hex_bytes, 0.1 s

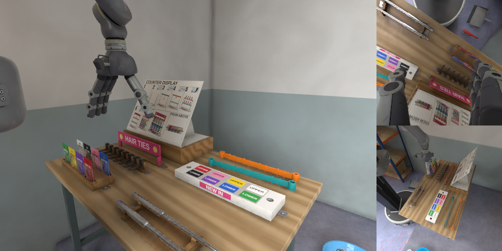R -209 118 650, 0 100 0, -96 0 26, 152, tips 0 -92 176, 30 90 178, 0 90 178, -30 90 178. Base. Camera 375, 0 25 97, 100 1 0

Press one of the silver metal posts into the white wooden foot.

800800800800800800000800800800800800800800800800800800800800800800
